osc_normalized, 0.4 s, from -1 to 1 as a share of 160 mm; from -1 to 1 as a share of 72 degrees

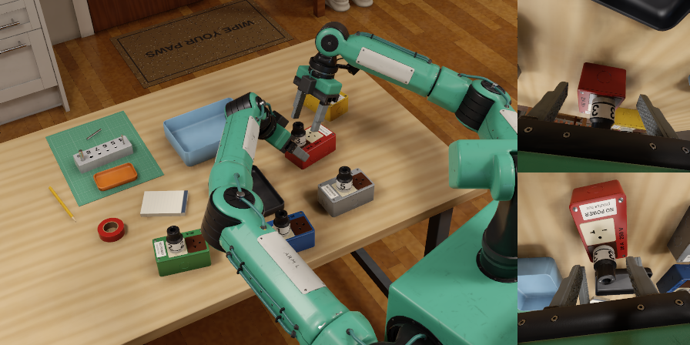R 732 -232 107, 1 41 -91, -100 4 1, 60. L 730 -174 61, -2 -59 -81, 100 -4 0, 95. Base. Camera -294 754 1242, 57 -46 -67, -66 -75 -5

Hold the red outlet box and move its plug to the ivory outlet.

[0.008, 0.117, -0.183, 0.064, -0.008, 0.000, -0.09, -0.012, -0.175, -0.201, -0.092, 0.004, -0.002, -0.73, 0.000, 0.000, 0.000]
